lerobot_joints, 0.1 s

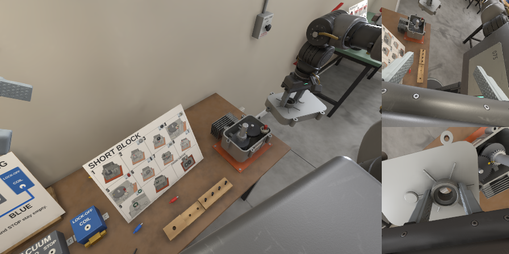R joints 103 74 -114 78 -79 6 104, 431 -649 290, 0 0 -100, 19 98 0, 48. L joints 96 39 -38 132 -65 34 -47, 332 67 664, -13 -81 -57, -96 -3 26, 110. Torso joints 913. Base. Camera 118 -38 805, 57 -30 -77, -47 -88 0
{"right_j1.pos": 103.1, "right_j2.pos": 74.2, "right_j3.pos": -114.3, "right_j4.pos": 77.6, "right_j5.pos": -79.1, "right_j6.pos": 5.8, "right_j7.pos": 104.0, "right_grip.pos": 43, "left_j1.pos": 95.8, "left_j2.pos": 38.7, "left_j3.pos": -37.9, "left_j4.pos": 131.8, "left_j5.pos": -64.8, "left_j6.pos": 34.4, "left_j7.pos": -46.5, "left_grip.pos": 100, "t1.pos": 913.4, "forward.pos": 0.0, "left.pos": 0.0, "turn_left.pos": 0.0}

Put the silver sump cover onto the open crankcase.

{"right_j1.pos": 104.8, "right_j2.pos": 72.4, "right_j3.pos": -115.8, "right_j4.pos": 86.7, "right_j5.pos": -78.7, "right_j6.pos": 4.5, "right_j7.pos": 108.7, "right_grip.pos": 34, "left_j1.pos": 95.4, "left_j2.pos": 39.0, "left_j3.pos": -37.8, "left_j4.pos": 132.2, "left_j5.pos": -64.6, "left_j6.pos": 34.3, "left_j7.pos": -46.5, "left_grip.pos": 100, "t1.pos": 915.5, "forward.pos": -0.2, "left.pos": 0.0, "turn_left.pos": 0.0}
